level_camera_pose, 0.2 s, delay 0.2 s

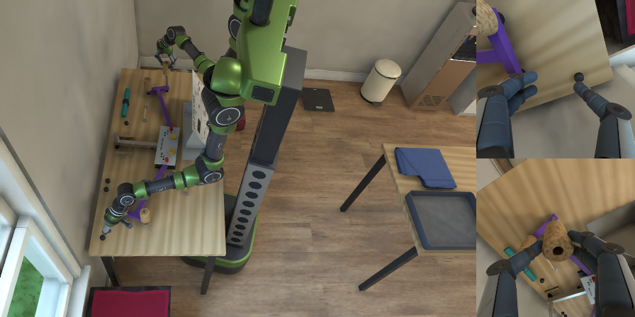R -195 1435 1625, 5 100 -1, 95 -5 -31, 31, tips 0 -24 144, 12 25 146, -12 25 146. L -315 1553 695, -12 98 14, -54 5 -84, 53, tips 0 36 145, 12 -34 146, -12 -35 146. Base. Camera 2446, 12 81 58, 99 -15 0
R451859656505600499595495469031t500500500i500500500m500500500 L421888424488598514446505416053t500500500i500500500m500500500 B500500500

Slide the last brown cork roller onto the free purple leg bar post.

R451863657505600499595495469016t500531485i500473489m500474490 L421888424488598514446505416054t500501500
